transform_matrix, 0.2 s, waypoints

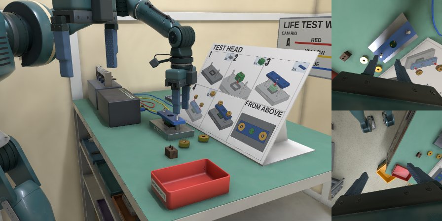R 415 42 1109, 0 0 -100, 0 100 0, 110. L 431 405 937, 0 0 -100, 6 100 0, 46. Base. Camera 776 -362 1178, -44 85 -29, 89 46 -1
right matrix: -1.000 0.001 0.002 0.415 0.001 1.000 0.000 0.042 -0.002 0.000 -1.000 1.109; gripper: 0.110
left matrix: -0.998 0.063 -0.003 0.431 0.063 0.998 0.003 0.405 0.004 0.002 -1.000 0.937; gripper: 0.046
base: 0.000 0.000 0.000

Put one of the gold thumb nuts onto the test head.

right matrix: -1.000 0.001 0.001 0.415 0.001 1.000 0.001 0.042 -0.001 0.001 -1.000 1.109
left matrix: -0.708 -0.706 0.003 0.487 -0.706 0.708 -0.002 0.390 0.000 -0.004 -1.000 0.908
